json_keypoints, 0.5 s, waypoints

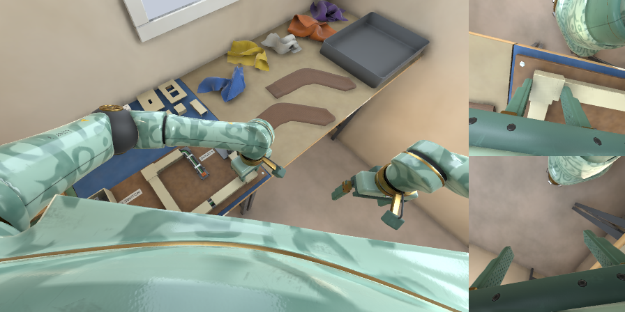R 277 -299 114, -1 0 -100, 0 100 0, 110. L 341 -4 42, 0 0 -100, -73 69 0, 45. Base. Camera 92 9 645, 45 6 -89, 14 -99 0
{"right": {"points": [277.3, -299.0, 234.1, 276.4, -363.9, 114.0, 276.6, -233.9, 114.1]}, "left": {"points": [340.6, -4.4, 161.6, 316.9, 18.6, 41.7, 364.3, -26.4, 41.5]}, "base": [0.0, 0.0, 0.000]}

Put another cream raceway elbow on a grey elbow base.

{"right": {"points": [277.4, -299.0, 233.9, 276.5, -364.0, 113.8, 276.7, -234.0, 113.9]}, "left": {"points": [340.2, -5.2, 164.0, 312.1, 22.2, 44.2, 368.3, -31.1, 43.8]}, "base": [0.0, 0.1, 0.000]}
